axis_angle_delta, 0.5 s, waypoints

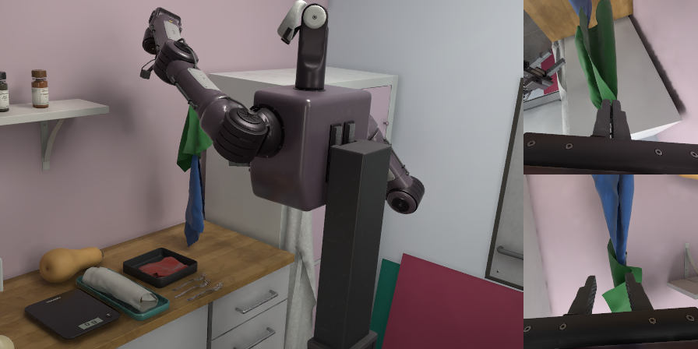R 477 -225 1223, 96 24 -17, -24 97 0, 40. L 620 -136 1454, 2 -69 -72, 92 -27 28, 2. Base. Camera -739 1156 1708, 60 -75 -27, -77 -64 6

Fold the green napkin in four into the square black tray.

right position: 0.3 0.1 0.1; rotation: 0.10 0.06 0.99 0.5
left position: -0.1 0.7 1.7; rotation: -0.05 -0.31 -0.95 1.2; gripper: 0.3
base: 0.0 0.0 0.0
